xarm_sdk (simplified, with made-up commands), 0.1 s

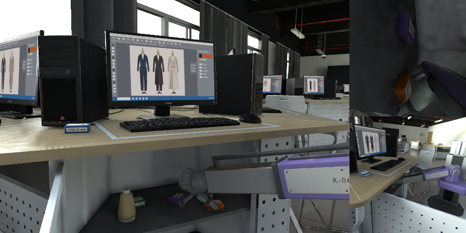R 355 -632 19, -71 -4 -71, 5 -100 0, 62, tips 15 7 122, 24 84 123, 6 85 123, -9 31 78, -19 32 71. Camera 665 366 498, -15 -98 -11, -99 15 1
arm.set_servo_cartesian([354.8, -632.0, 19.5, 179.7, 45.0, 2.6])
arm.set_gripper_position(569)
arm.move_thumb(15.3, 7.3, 122.1)
arm.move_index(23.9, 84.0, 123.1)
arm.move_middle(5.8, 85.1, 122.9)
arm.move_ring(-8.8, 31.4, 78.2)
arm.move_little(-18.7, 32.0, 70.7)

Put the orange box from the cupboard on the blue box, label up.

arm.set_servo_cartesian([354.7, -631.9, 19.8, 179.6, 45.0, 2.5])
arm.set_gripper_position(513)
arm.move_thumb(15.3, 10.3, 122.1)
arm.move_index(23.8, 80.0, 123.1)
arm.move_middle(5.8, 80.1, 122.9)
arm.move_ring(-9.2, 30.9, 78.3)
arm.move_little(-18.2, 32.2, 70.8)
